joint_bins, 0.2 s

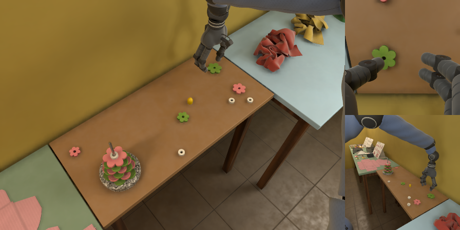R joints 13 117 -48 77 -63 33 26, 335 -1051 84, -1 1 -100, 71 70 0, 61, tips 0 -43 177, 15 41 178, -15 41 178. Torso joints 546. Base. Camera 378 -192 893, 8 -57 -82, -99 -13 0

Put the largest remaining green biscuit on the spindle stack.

126 121 120 114 134 129 121 104 128 128 128 128 128 128 128 128 128 128 128 128 128
